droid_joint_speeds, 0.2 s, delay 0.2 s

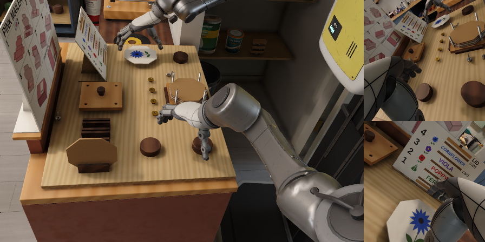R joints 23 60 -42 104 36 -52 42, 636 -384 67, 0 0 -100, 99 11 0, 104, tips 7 -25 126, 25 128 125, 7 127 126, -11 129 122. L joints 52 63 -87 133 21 -45 57, 485 116 124, 3 -3 -100, -67 74 -4, 104, tips 7 26 126, 25 -127 125, 7 -128 126, -11 -129 122. Torso joints 821. Base. Camera 581 695 735, -10 -72 -69, -99 2 11

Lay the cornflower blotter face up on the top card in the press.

[0.00, 0.00, 0.00, 0.00, 0.00, 0.00, 0.00, 0.00, 0.000, 0.000, 0.000, 0.000, 0.000, 0.000, 0.000, 0.000, 0.000, 0.000, 0.000, 0.000, 0.00, 0.00, 0.00, 0.00, 0.00, 0.00, 0.00, 0.00, 0.000, 0.000, 0.000, 0.000, 0.000, 0.000, 0.000, 0.000, 0.000, 0.000, 0.000, 0.000, 0.000, 0.000, 0.000, 0.00]
